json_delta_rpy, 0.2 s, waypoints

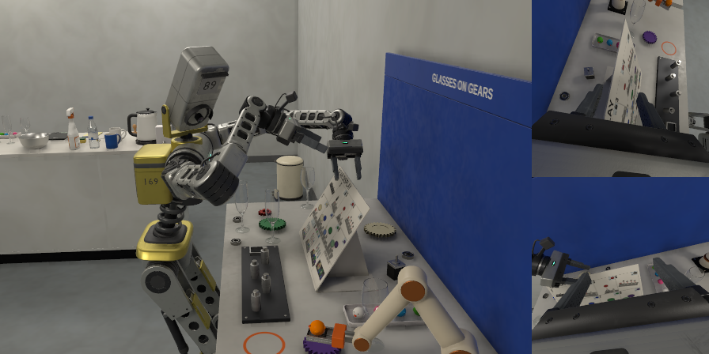R 445 -239 443, 88 0 -47, 1 -100 1, 110. L 559 -85 294, 2 -67 -74, -100 -3 0, 60. Base. Camera 274 -1530 769, 1 95 -31, 100 -2 -2

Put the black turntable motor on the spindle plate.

{"right": {"position": {"x": 0.4, "y": 0.7, "z": -0.1}, "rotation": {"roll": -0.1, "pitch": 0.2, "yaw": 0.1}}, "left": {"position": {"x": -1.1, "y": 3.3, "z": -19.2}, "rotation": {"roll": -0.5, "pitch": -0.3, "yaw": 0.4}}, "base": {"forward": -0.5, "left": 0.0, "turn_left": 0.0}}
